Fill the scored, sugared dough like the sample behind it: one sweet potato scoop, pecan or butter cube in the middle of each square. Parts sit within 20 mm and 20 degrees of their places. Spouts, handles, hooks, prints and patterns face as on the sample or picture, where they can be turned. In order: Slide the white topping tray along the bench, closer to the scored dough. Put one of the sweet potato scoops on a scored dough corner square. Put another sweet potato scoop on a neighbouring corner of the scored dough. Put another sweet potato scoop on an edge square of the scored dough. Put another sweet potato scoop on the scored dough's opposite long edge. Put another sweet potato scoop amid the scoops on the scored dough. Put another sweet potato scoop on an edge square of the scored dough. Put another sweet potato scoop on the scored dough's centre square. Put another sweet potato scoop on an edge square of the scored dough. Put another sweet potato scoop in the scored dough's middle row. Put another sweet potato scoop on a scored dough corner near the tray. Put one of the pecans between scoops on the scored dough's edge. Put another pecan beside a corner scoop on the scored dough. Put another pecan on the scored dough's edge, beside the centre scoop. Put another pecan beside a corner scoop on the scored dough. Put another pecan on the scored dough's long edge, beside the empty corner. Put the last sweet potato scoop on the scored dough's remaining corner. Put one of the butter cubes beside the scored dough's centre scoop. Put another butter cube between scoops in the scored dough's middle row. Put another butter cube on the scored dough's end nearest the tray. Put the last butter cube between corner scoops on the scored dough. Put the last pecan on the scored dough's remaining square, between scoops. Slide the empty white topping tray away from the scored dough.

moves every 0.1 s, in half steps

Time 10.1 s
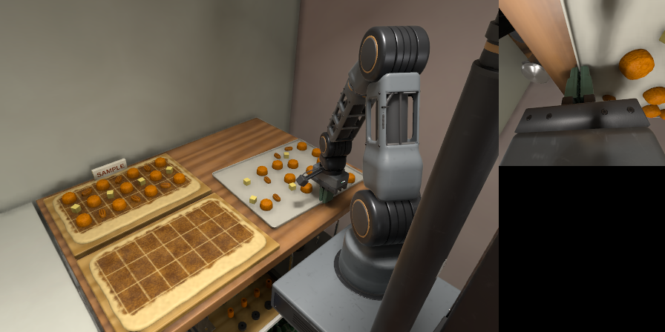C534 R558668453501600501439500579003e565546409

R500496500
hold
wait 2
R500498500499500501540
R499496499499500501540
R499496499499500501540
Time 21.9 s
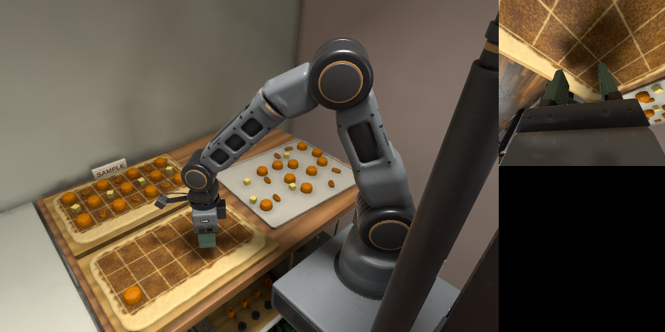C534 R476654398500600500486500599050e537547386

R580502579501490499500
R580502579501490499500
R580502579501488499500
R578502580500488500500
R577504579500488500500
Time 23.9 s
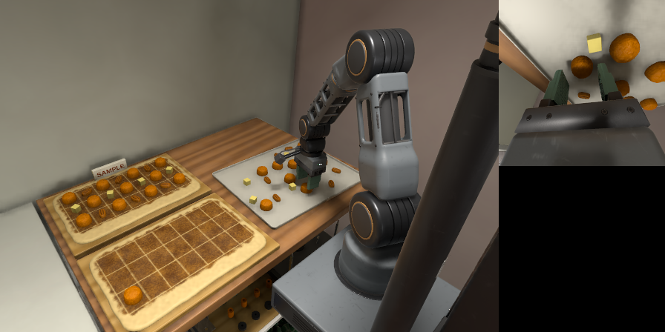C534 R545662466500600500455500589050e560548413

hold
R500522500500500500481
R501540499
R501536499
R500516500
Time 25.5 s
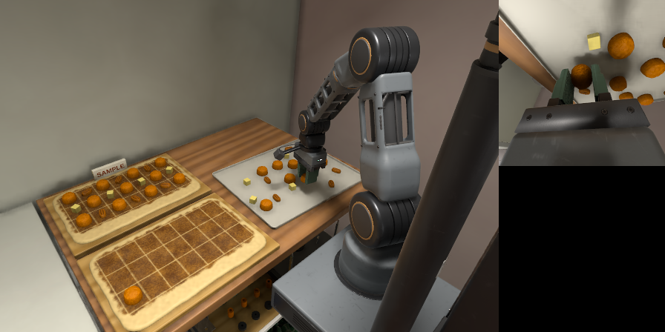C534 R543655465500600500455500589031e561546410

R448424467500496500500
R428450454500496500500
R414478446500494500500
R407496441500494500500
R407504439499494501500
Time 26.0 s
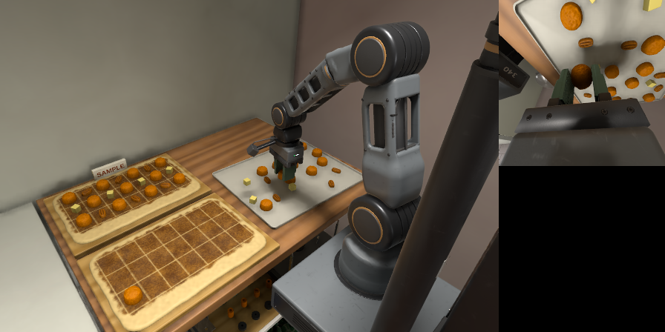C534 R522646451500600501450500587031e558543397

R407506439499494501500
R405508440500494500500
R404508439500494500500
R404508439499496501500
R405508440499496501500
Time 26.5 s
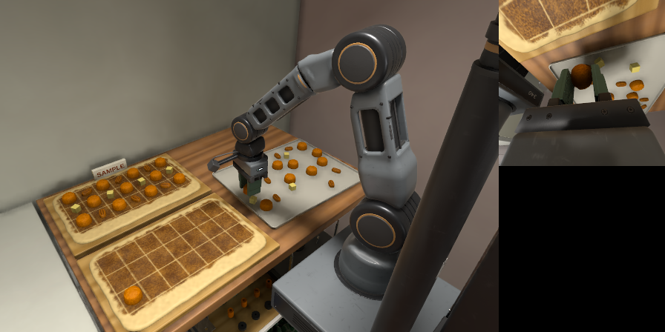C534 R497648435500600501446500584031e550544395

R405510440499494501500
R404508439499494501500
R404508439499494501500
R405508440500494500500
R405510440500494500500
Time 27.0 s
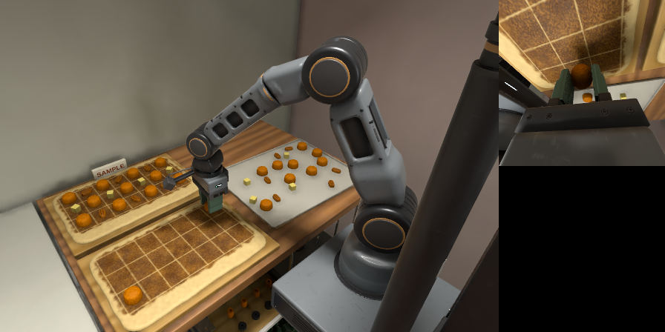C534 R474649420501600500442500582031e536549393

R404510439499494501500
R404508439499494501500
R405508440
R405510440501496501500
R405510440500494500500
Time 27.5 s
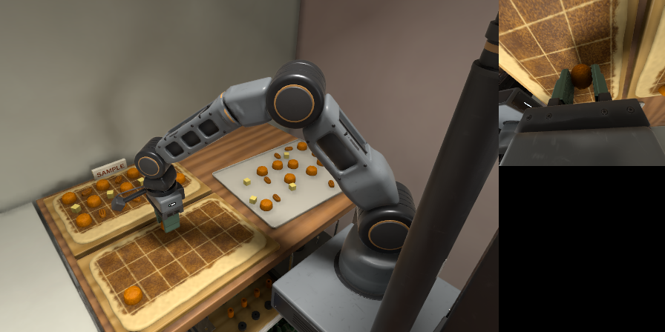C534 R447651402501600501438500578031e520558389

R404508439499494501500
R405508440499494501500
R407512441499494501500
R411520446500494503500
R424528452501496501500
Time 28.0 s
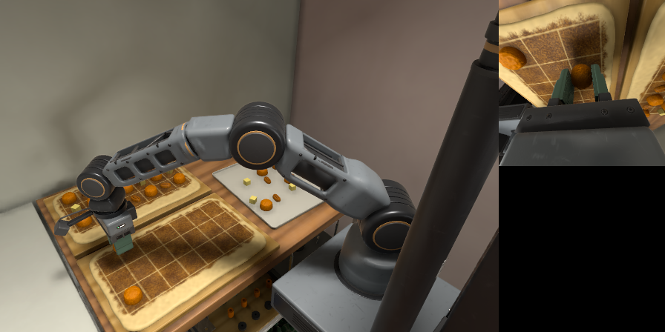C534 R422654387500600500434500575031e504575383

R450534469500498500500
R474540484
R490534496
R497526500
R499516501
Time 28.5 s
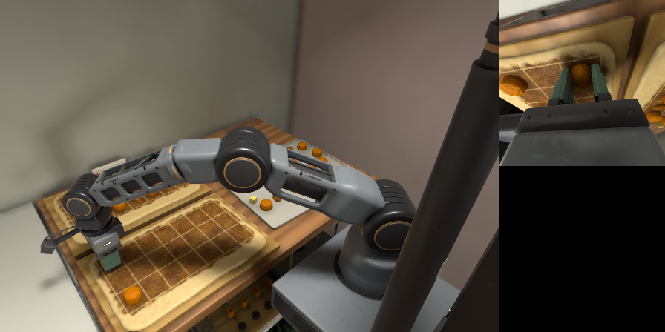C534 R417662383500600500433500575031e498587381

R501510501
hold
hold
R500502500500500500518
R500500500
hold
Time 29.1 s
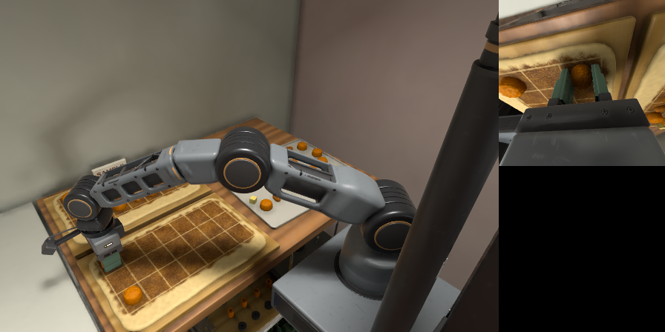C534 R417663383500600500433500575036e497587381

R500498500
R501496501
R500492500
R500480500
R502466504
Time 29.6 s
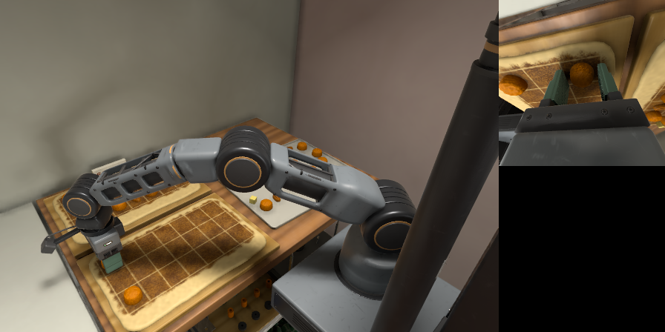C534 R417661383500600500433500575050e498586381

R520458522
R541458544
R558470564
R570486575
R574498579
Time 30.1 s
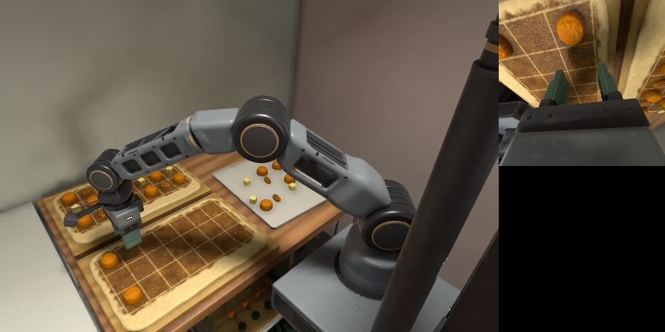C534 R429652396500600500434500575050e507572387

R574500579
R574502579
R573502580
R573502580
R574502579
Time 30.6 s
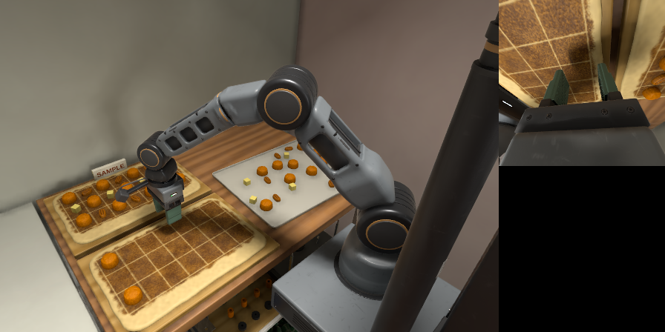C534 R448653417500600500434500575050e518561395

R574502579
R573502577
R573502577
R574502579
R573502580
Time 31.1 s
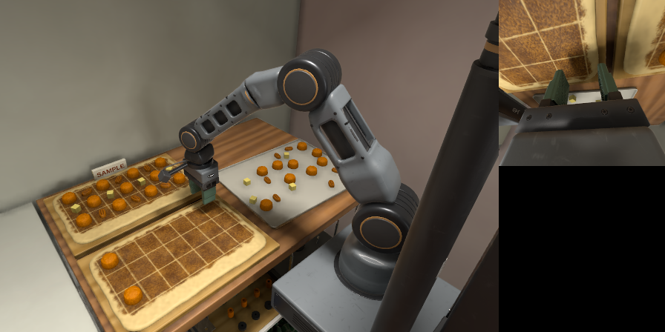C534 R468654439500600500434500575050e528556403

R573502580
R574502579
R574502579500498500500
R571502579
R571502579
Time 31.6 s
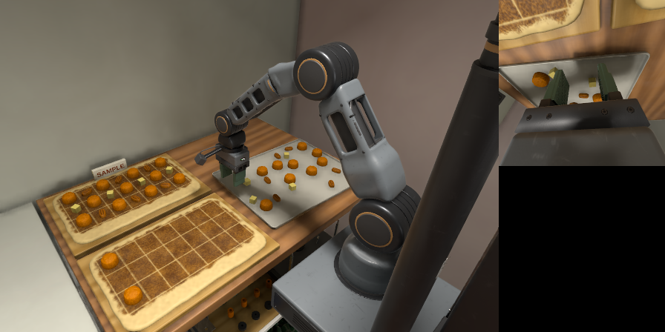C534 R488654460499600500433500574050e537555412

R573502577
R574502579
R573502580
R573504580
R571506579
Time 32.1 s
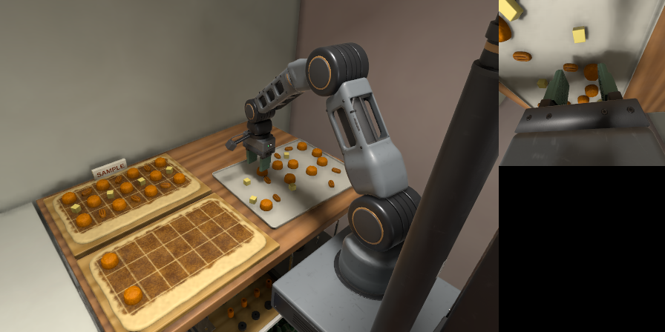C534 R508655481500600500433500574050e544558422

R571506576
R562512568
R551518554
R532524536
R519526521
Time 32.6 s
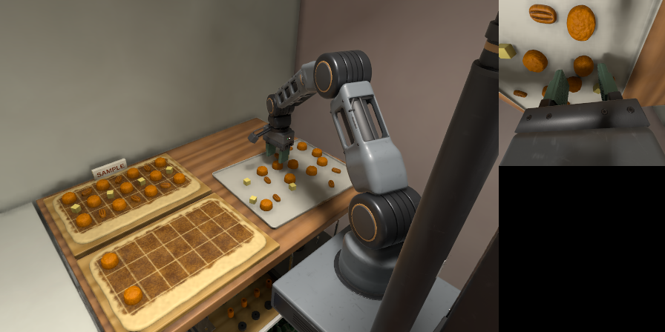C534 R522658497500600500433500574050e549564431

R509518508
hold
hold
hold
R496522499500500500482
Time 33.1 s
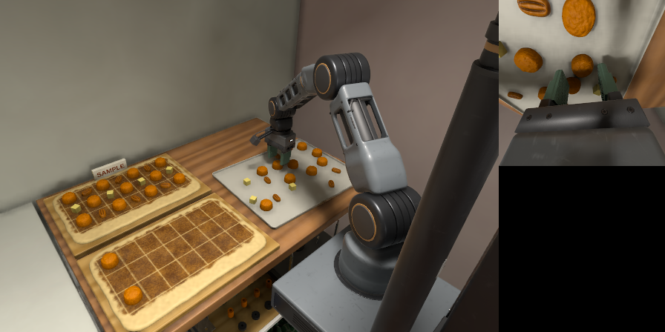C534 R524661499500600501433499574050e549565433

R494542497
R496538499
R500518500
hold
hold
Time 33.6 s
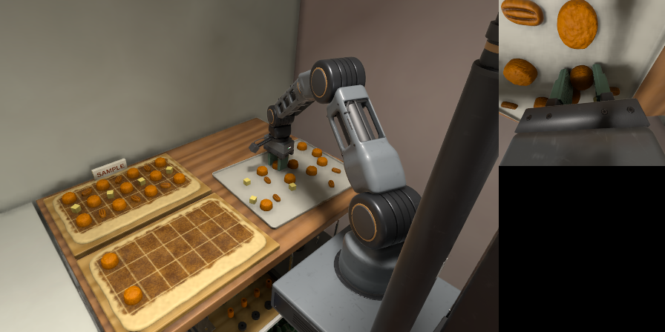C534 R523668498500600501433499574035e548568435

hold
hold
hold
hold
R500486500
R497470497
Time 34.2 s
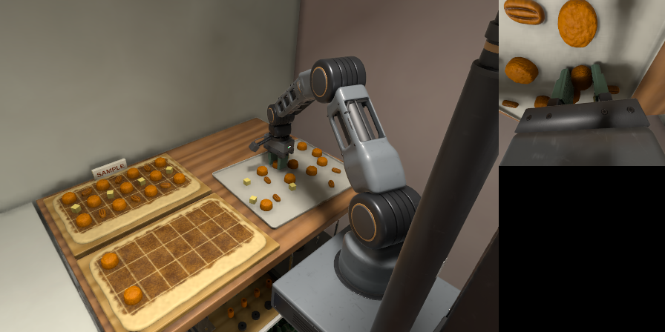C534 R523667498500600500433500574032e548567435

R488456486
R474452470
R455460449
R438474432
R430486422
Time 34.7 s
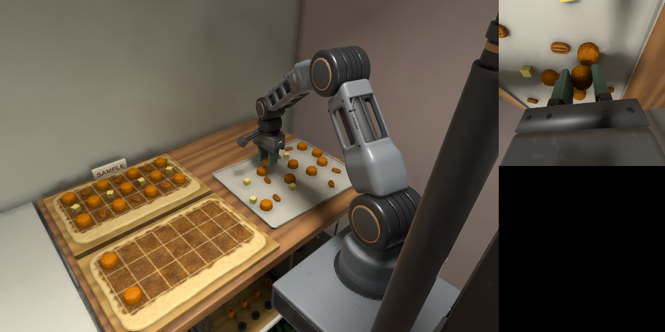C534 R512656486500600501433499574032e546560426

R427492420
R427496420
R427498420
R430496420
R430496420
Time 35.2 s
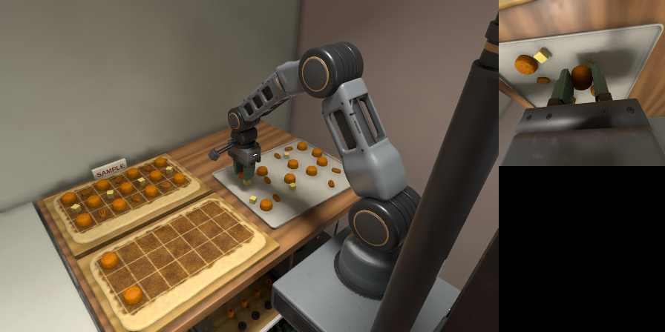C534 R493655464500600501433499574032e539555415

R427496420
R427498420
R430498420
R429496421
R427496420
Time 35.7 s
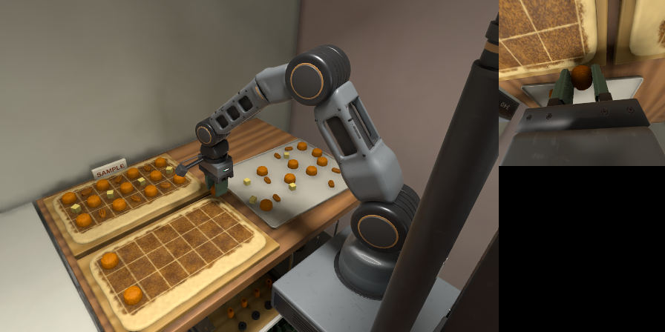C534 R473654442500600501433500574032e531555406

R427498420
R429496421
R430496420
R429498421
R427498420
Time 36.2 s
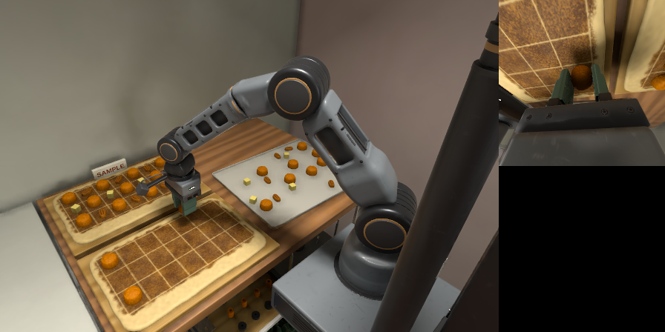C534 R454654421500600500433500574032e522558397

R427498420
R429500421
R436508428
R446516438
R462526458
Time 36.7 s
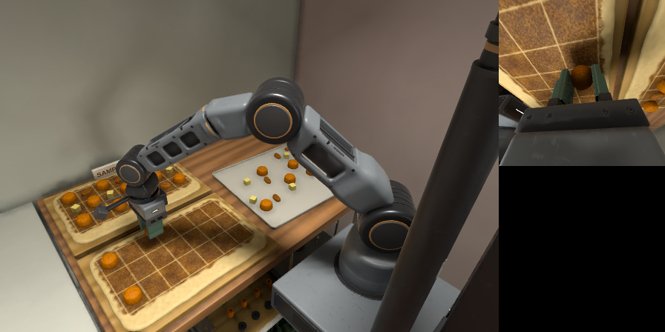C534 R437656402500600500433500574032e512566390

R480534478
R493532493
R499524499
R501514501
R501510501
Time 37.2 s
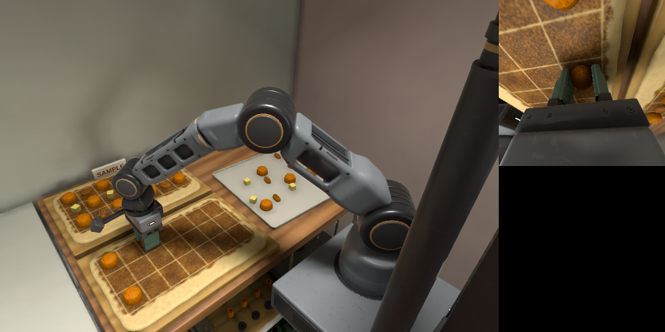C534 R436662400500600500433500574032e508571389

hold
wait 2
R500498500500500500518
hold
R500496500
hold
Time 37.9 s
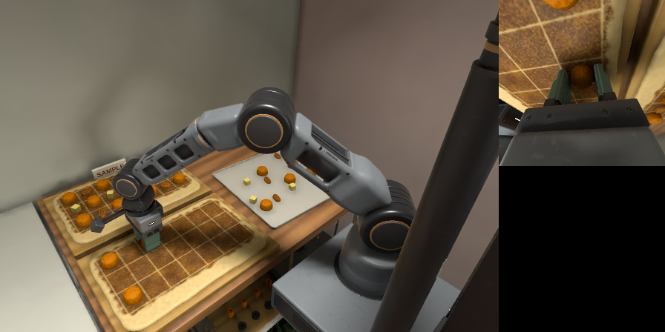C534 R436662400500600500433500574045e508571389

hold
R500494500
R500480500
R504464504
R522456526500496500500
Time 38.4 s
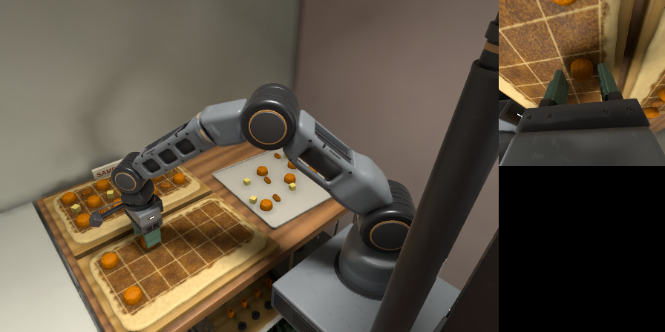C534 R436658400500600500433500574050e509569389

R542458551500492500500
R560474571500488500500
R567490580500484500500
R570500586501484499500
R573502586501484499500
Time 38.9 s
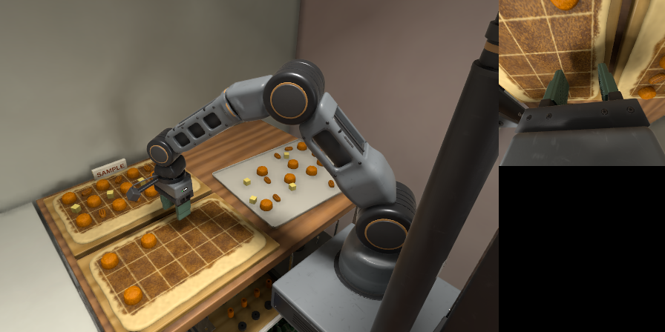C534 R453653421500600500424500565050e520560396

R571502585500484500500
R571502585499484499500
R571504587499484499500
R573504586501484499500
R571502585501484499500
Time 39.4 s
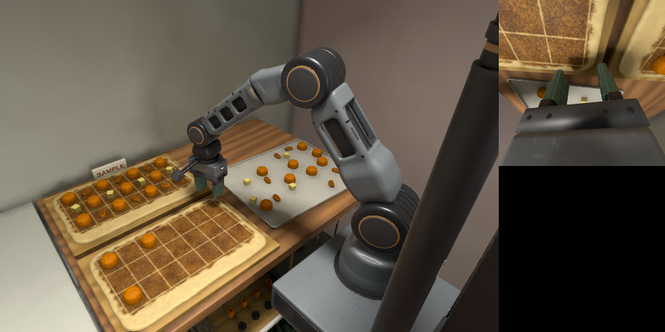C534 R470654442500600500416500554050e529556405

R571502585500484500500
R570504586500484500500
R570504586500484500500
R570504586501484499500
R573504586501484499500
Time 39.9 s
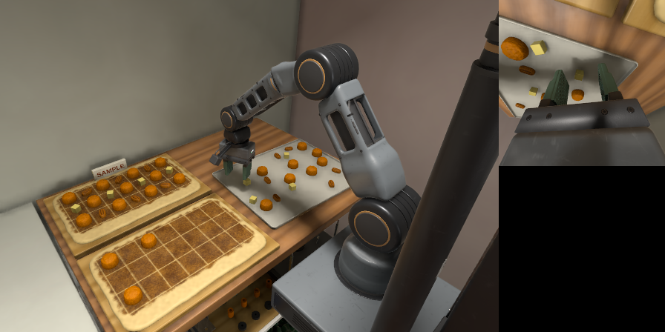C534 R491654467500600500408500539050e537556414

R571504585500484500500
R570506583500484500500
R561512575501486499500
R551520562501488499500
R534526540500492500500
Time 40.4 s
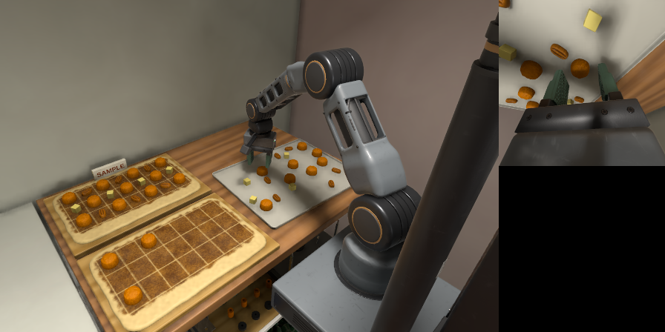C534 R508658487500600500404500527050e543561425

R518526522
R506518508
R503506503
hold
hold
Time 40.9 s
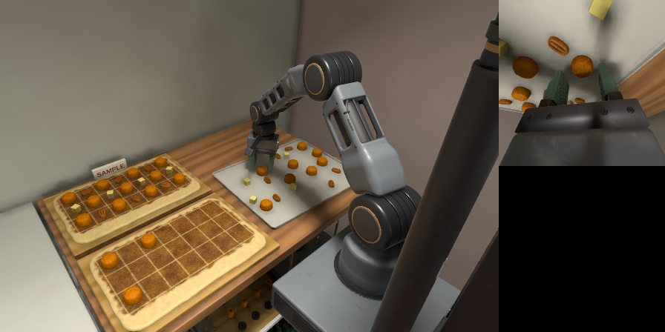C534 R510661488500600500404500526050e543563428

R500524500500500500481
R500544500
R500538500
R500518500
hold
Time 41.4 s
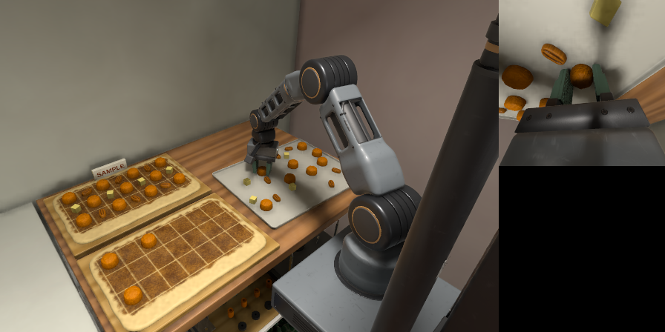C534 R509667489500600500404500526034e542566430

hold
hold
hold
R500488500
R498472496
R491456480
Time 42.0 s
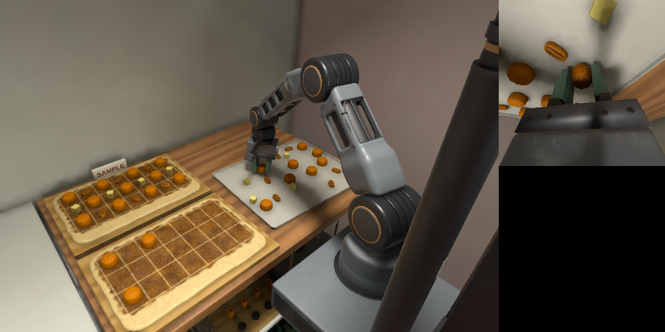C534 R509664488500600500404500526032e542565429

R481450462
R467458436
R458474413
R454486404500502500500
R454492401
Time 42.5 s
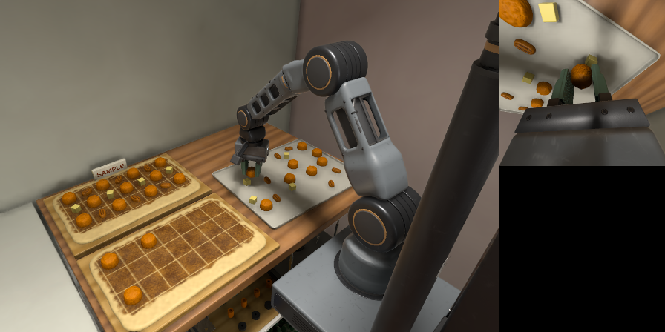C534 R499656468500600500404500527032e541555417

R454496401
R452496399
R451496401500502500500
R451496401
R451498401
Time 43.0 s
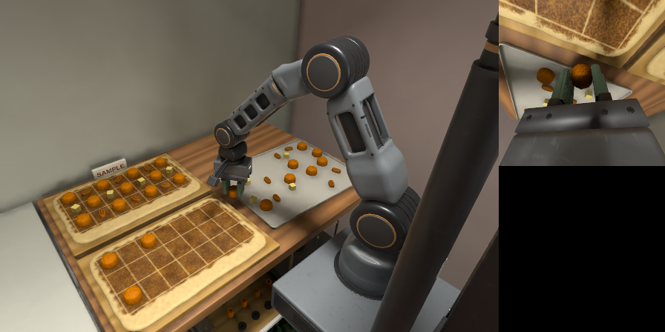C534 R486655441500600501404500528032e538550404

R454498401
R454496401
R451496401499502501500
R451496401
R451496401500502500500
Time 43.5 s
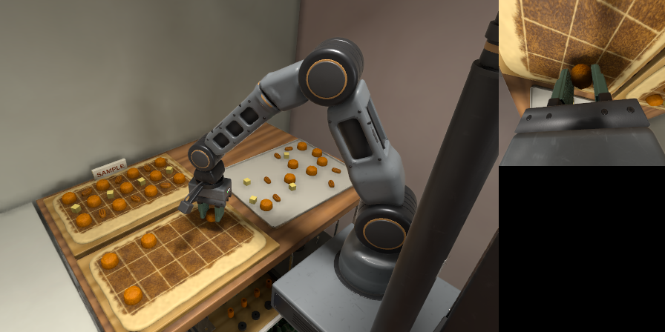C534 R475654417500600500404500529032e535549393

R451496401
R451498401
R451498401
R451500401499502501500
R455508408
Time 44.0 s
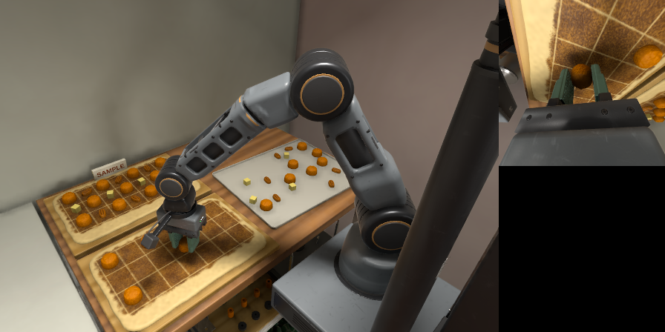C534 R461654387500600501405500530032e528551383

R460516420
R473528447
R485536472
R493532490
R497524497
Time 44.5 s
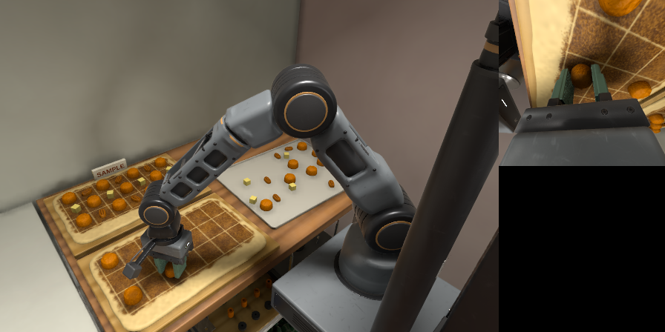C534 R456661377500600500405500530032e521557378

R500516500
R501508501
R501504501
hold
hold
R500500500500502500518
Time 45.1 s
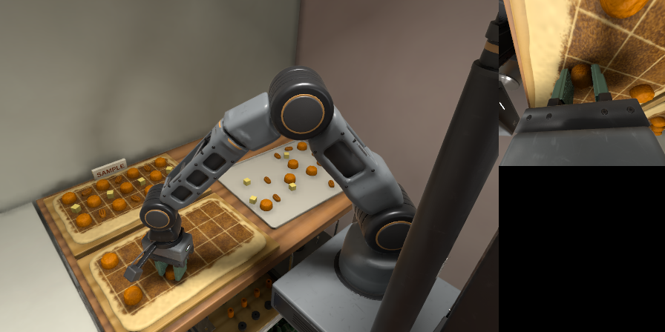C534 R456663377500600500405500531032e520557378

R500498500
hold
R500496500
hold
R500494500
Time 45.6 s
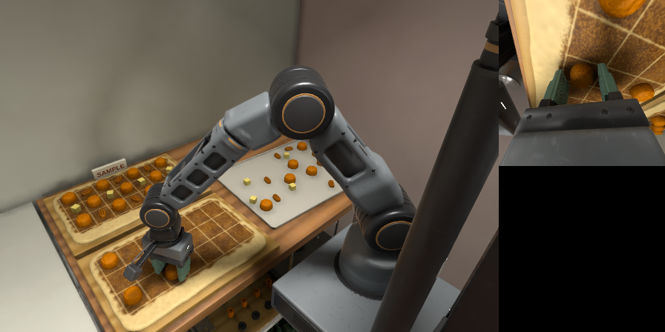C534 R456662377500600500405500531050e520557378

R500480500
R503464506
R520456528
R539460551
R556474572
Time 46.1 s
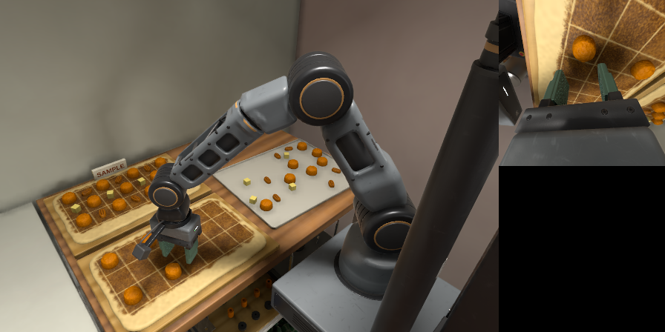C534 R462653384499600500405499531050e527552380

R563490585
R567498589
R567502589
R567504589
R567504589
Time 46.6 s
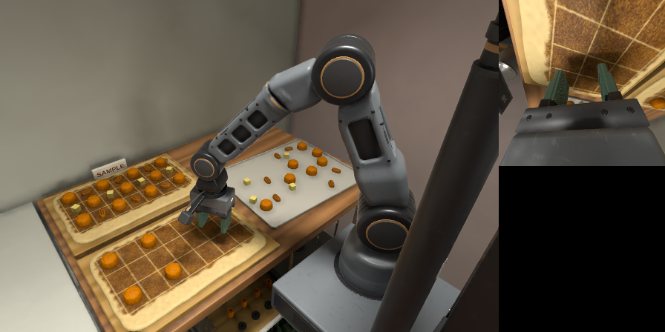C534 R479653408499600500405499531050e538547388

R569502590
R569502590
R567504589
R567504589
R566504590
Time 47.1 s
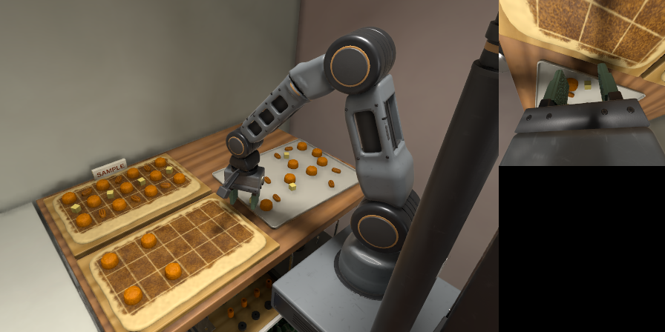C534 R498654432499600500405499531050e546545395

R567504592500500497500
R569504590
R569504590
R566504590
R566504590
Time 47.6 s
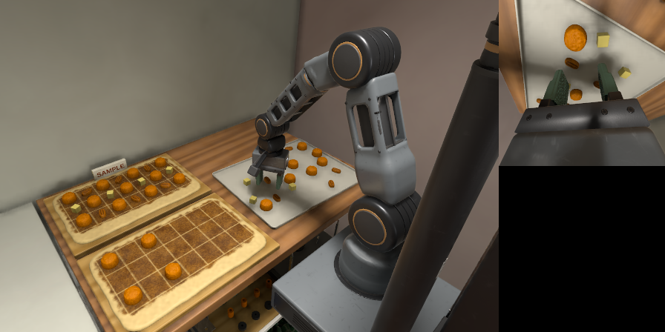C534 R516654456500600500405500531050e551546405

R567506592
R567506589
R560512579
R548520565
R531526546
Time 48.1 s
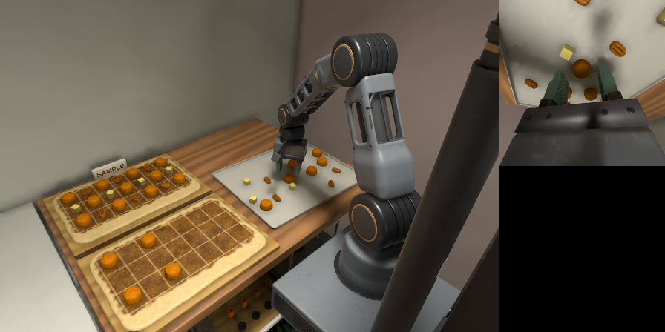C534 R531658476500600500405500531050e554551417

R516528526
R507518513
hold
hold
hold
R500526500500500500481
